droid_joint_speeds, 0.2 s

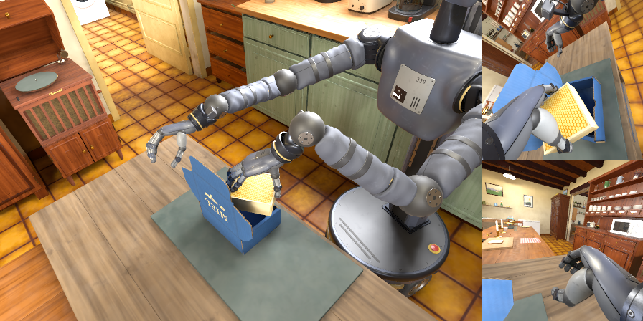R joints 72 17 -49 49 26 -35 64, 867 -162 158, 57 40 -71, 81 -39 43, 42, tips 15 18 124, 21 75 125, 4 76 125, -12 76 122, -27 78 109. L joints 71 13 -38 75 47 -87 -4, 678 72 161, 10 7 -99, -76 65 -3, 96, tips 2 3 123, 24 -117 117, 4 -115 119, -15 -114 116, -28 -103 103. Torso joints 572. Base. Camera 902 574 766, -26 -69 -68, -90 42 -9

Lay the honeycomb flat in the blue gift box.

[0.00, 0.00, 0.00, 0.00, 0.00, 0.00, 0.00, 0.56, 0.000, 0.000, 0.000, 0.000, 0.000, 0.000, 0.000, 0.000, 0.000, 0.000, 0.000, 0.000, 0.000, 0.000, 0.000, 0.35, -0.36, 0.03, -1.33, 0.74, 0.14, -1.61, 0.08, 0.000, 0.000, 0.000, 0.000, 0.000, 0.000, 0.000, 0.000, 0.000, 0.000, 0.000, 0.000, 0.000, 0.000, 0.000, 0.000, 0.000, 0.000, 0.00]
